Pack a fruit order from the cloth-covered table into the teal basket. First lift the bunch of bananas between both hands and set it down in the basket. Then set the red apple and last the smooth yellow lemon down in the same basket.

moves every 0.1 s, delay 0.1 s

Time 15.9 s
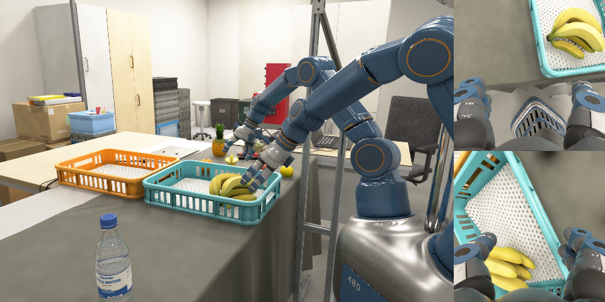C515 R514590583459591503578533553091t500442616i515556618m485556618e572505522 L525574464452583528548498588114t500572615i515429617m485430617e593491395

R535511536511500490500 L502495474498495501500
R535512536512501490500 L501497486
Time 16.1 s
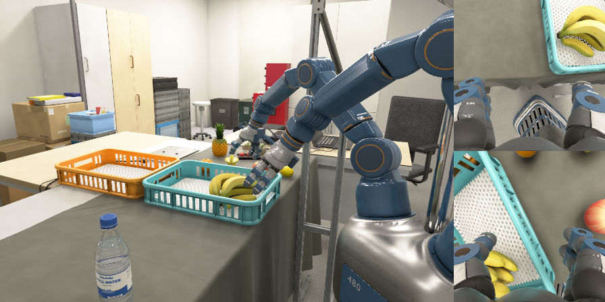C515 R520591589464593508579526556092t500442616i515556618m485556617e572506523 L526573459450583526545499589114t500572615i515429617m485429617e594490394

R534512534512501490500 L501499495500499500500
R533511534511501490500
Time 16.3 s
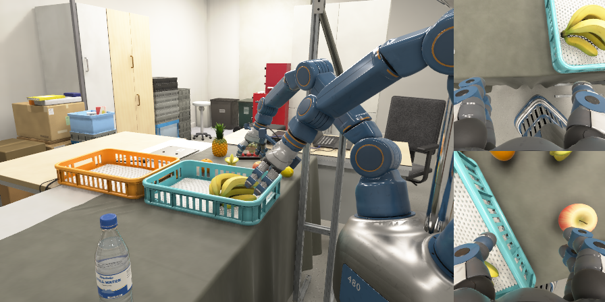C515 R528594596471594517581514557092t500442616i515556618m485557617e572507524 L526572456450583525544500590114t500572615i515429617m485429617e596489392

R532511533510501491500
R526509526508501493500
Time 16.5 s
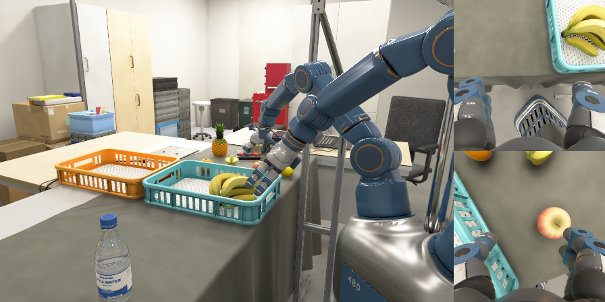C515 R537597606480594527582501557092t500442616i515556618m485557617e571510527 L526572457450583525544500590114t500572615i515429617m485429618e596489392

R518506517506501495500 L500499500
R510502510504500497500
